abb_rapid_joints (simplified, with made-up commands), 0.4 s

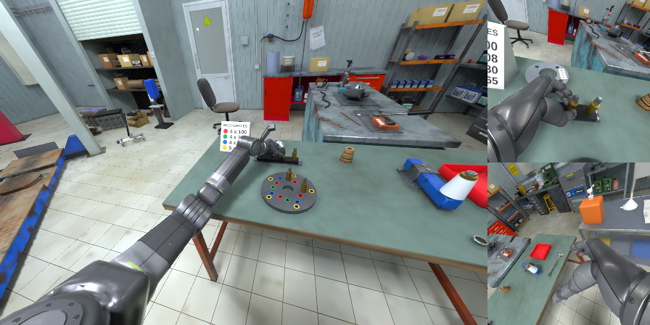R joints 88 119 -25 122 -79 82 -76, 299 -457 380, 73 41 -55, 39 -91 -15, 96, tips 15 -12 123, 21 106 124, 4 106 125, -13 107 122, -28 104 102. L joints 64 21 -25 60 38 -51 58, 776 214 48, 39 -64 -66, -85 -52 0, 14, tips 15 -32 124, 24 -61 125, 7 -61 125, -10 -42 57, -22 -41 52. Torso joints 203. Base. Head 29 29. Camera 141 42 464, 70 42 -58, 47 -88 -7
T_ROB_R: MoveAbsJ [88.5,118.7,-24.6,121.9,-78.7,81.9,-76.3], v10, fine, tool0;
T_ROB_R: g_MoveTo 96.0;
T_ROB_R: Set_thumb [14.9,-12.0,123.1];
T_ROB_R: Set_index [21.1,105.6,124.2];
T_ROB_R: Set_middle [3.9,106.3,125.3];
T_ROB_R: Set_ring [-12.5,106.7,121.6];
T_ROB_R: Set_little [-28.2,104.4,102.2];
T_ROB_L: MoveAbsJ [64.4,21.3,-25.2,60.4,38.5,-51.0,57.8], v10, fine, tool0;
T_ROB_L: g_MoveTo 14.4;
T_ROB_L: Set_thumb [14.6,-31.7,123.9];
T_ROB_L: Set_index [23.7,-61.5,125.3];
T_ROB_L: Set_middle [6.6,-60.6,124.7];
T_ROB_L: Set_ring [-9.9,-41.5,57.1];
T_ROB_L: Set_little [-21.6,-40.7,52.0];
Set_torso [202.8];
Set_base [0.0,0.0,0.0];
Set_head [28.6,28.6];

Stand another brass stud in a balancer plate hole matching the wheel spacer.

T_ROB_R: MoveAbsJ [88.5,118.8,-24.6,122.0,-78.7,81.9,-76.3], v10, fine, tool0;
T_ROB_L: MoveAbsJ [65.3,21.8,-25.0,63.0,38.0,-54.0,59.4], v50, fine, tool0;
T_ROB_L: g_MoveTo 0.5;
T_ROB_L: Set_thumb [16.2,-41.4,121.2];
T_ROB_L: Set_index [22.9,-56.6,124.0];
T_ROB_L: Set_middle [6.0,-56.8,123.4];
T_ROB_L: Set_ring [-10.0,-42.2,55.8];
T_ROB_L: Set_little [-21.5,-41.4,51.4];
